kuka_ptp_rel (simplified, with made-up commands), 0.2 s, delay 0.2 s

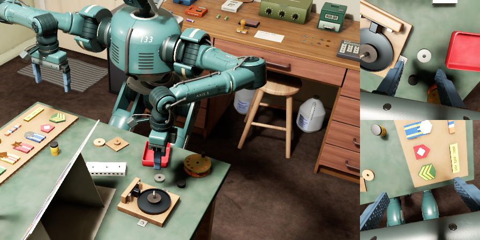R joints 115 42 -91 111 -67 98 -110, 389 -148 961, 0 0 -100, 0 -100 0, 110. L joints 117 56 -115 98 104 -86 143, 469 302 873, 1 -1 -100, -97 -25 -1, 54. Torso joints 243. Base. Camera 1350 741 1707, -75 -33 -57, -43 90 5

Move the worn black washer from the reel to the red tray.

R: PTP_REL {A1 0.01, A2 -0.01, A3 0.00, A4 0.05, A5 0.00, A6 -0.01, A7 0.06}
L: PTP_REL {A1 -4.05, A2 -5.29, A3 0.94, A4 -12.99, A5 0.66, A6 0.00, A7 -6.16}
